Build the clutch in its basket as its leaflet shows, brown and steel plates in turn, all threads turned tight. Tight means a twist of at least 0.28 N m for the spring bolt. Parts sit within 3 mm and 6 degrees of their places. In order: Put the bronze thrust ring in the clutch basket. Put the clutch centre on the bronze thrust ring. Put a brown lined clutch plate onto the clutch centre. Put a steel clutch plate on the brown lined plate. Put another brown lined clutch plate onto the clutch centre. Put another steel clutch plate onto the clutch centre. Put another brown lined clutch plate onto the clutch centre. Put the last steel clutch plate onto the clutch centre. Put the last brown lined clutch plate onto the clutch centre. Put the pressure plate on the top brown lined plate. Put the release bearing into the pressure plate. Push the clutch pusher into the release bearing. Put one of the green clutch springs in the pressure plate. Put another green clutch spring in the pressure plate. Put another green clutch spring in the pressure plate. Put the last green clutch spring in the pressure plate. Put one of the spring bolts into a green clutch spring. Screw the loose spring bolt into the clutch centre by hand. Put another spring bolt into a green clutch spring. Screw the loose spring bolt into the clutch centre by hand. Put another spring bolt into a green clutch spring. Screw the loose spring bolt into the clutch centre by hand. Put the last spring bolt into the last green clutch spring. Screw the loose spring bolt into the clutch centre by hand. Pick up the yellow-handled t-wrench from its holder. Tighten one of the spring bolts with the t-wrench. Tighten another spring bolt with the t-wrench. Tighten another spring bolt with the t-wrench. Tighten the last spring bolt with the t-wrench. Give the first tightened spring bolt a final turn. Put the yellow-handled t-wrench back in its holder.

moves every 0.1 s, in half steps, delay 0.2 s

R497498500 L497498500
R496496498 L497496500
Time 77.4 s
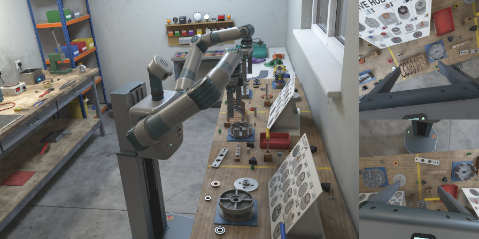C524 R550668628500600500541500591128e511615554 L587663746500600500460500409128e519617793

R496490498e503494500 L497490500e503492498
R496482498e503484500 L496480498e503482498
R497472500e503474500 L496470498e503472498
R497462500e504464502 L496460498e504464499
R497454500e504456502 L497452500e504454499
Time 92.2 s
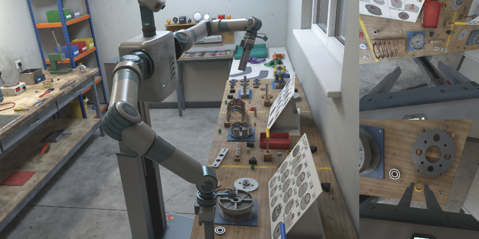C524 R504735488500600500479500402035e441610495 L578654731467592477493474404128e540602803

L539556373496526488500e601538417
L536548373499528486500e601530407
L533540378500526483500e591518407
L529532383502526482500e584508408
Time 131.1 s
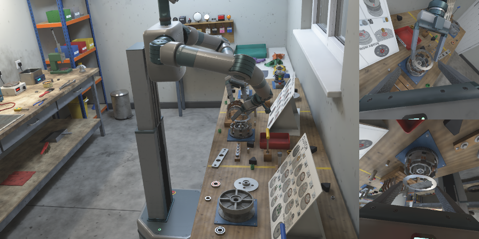C524 R569714715459571557418499443111e558613622 L572700735506572431434451443128e560635864

L506458611498444566500
L507464609500446564500
L507468606502446565500
L504480598504446566500
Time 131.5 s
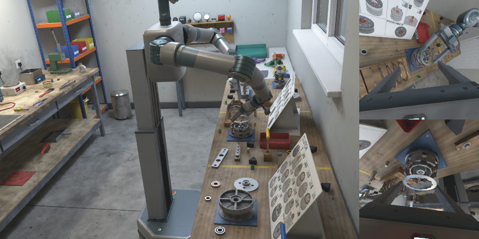C524 R569715716460571558418499443111e558614622 L574692758501572431487431429128e544618882

L503492594504444566500
L503510586504444566500
L504526581505444565500
L503546572506444567500
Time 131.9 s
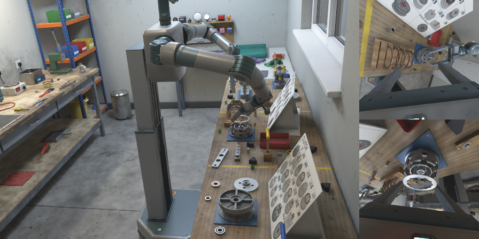C524 R569715716460571558418499443111e558614622 L575689773496572431532435431128e535612888

L502566560508444566500
L501590549508446563500
L499606536509450557500
L498616521510456552500
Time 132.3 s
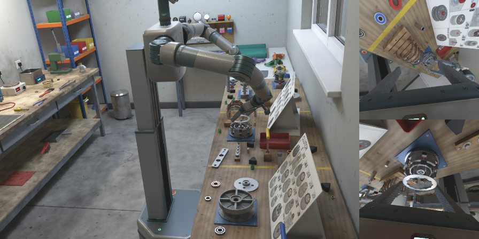C524 R569715716460571558418499443111e558614622 L576696787491571431575460448128e531611890

L497614510509462543500e542552470
L497594502506472533500e539544472
L496566501505482521500
L497534500
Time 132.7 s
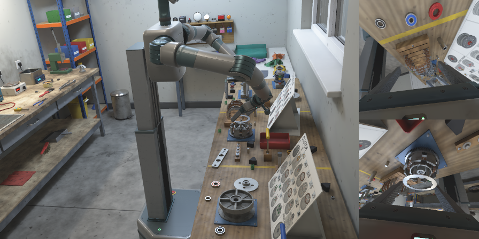C524 R569715716460571558418499443111e558614622 L576718792486571431596493474128e537620885

L497512500502496503500
hold
hold
hold
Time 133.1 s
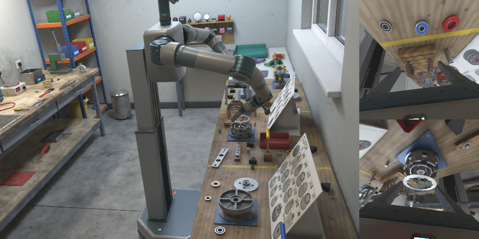C524 R569715716460571558418499443111e558614622 L576724792485571431598501479128e539622884

hold
hold
R498498497
L496496495
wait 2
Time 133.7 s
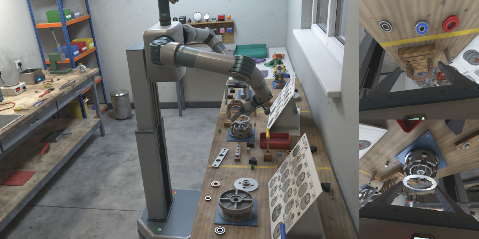C524 R569715715460571558418499443111e558614622 L576724792485571431598500480128e539622884

hold
hold
L497498500
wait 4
R498508497 L497504492
R498520497 L495510486
R498534497502500499500 L492520476
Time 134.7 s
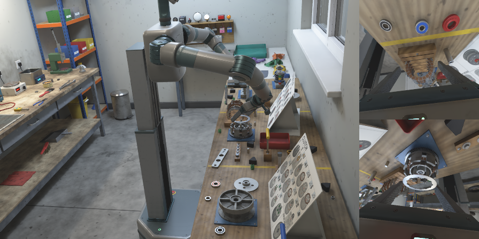C524 R569715715460571558418499443111e558614622 L576724792485571431598500480128e539622884

R499540498 L491526470
R499538498 L489526471
R499532498 L491520477
R498526497 L495512486
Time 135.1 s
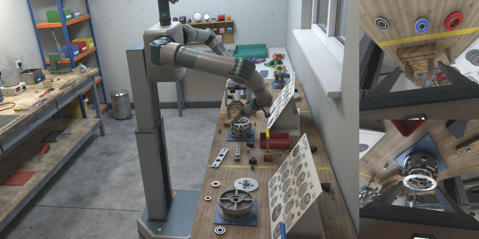C524 R569720715460571558418500443111e557618623 L576727788485571431598500479128e540625882

R496522498
R497514500
R497506500
hold
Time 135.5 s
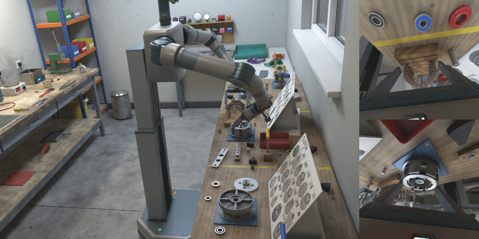C524 R569726715460571558418500443111e557622624 L575730786485571431598501480128e542627881

hold
R497498500500502500517 L497496500500500500471
hold
hold
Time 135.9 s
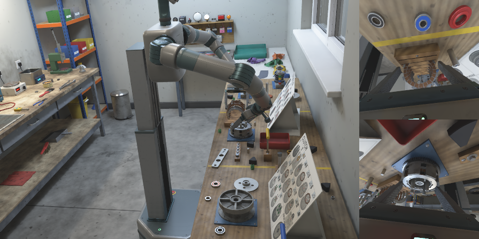C524 R569727715460571558418500443111e557623624 L575730786485571431598500480128e542627881

R498498497
hold
hold
L498492497
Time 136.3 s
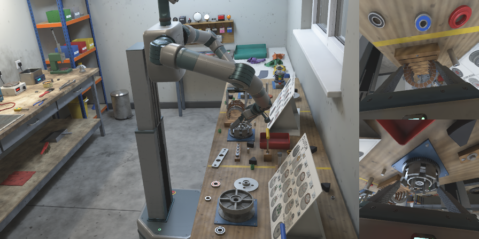C524 R569727715460571558417500444128e557623624 L575730786485571431598501480110e542627881

L498482497
L499466498
L497450500
L497446500
